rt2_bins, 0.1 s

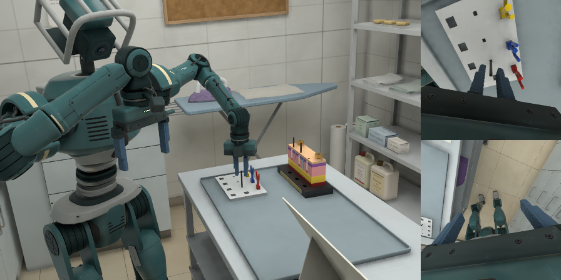R 396 -128 1229, 0 0 -100, 0 -100 0, 110. L 208 455 927, 0 0 -100, 90 43 0, 21. Base. Camera 1110 -698 1573, -63 70 -33, 75 65 -6

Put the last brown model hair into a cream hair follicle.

0 128 128 128 128 128 128 0 128 128 128 128 128 128 254 128 128 128
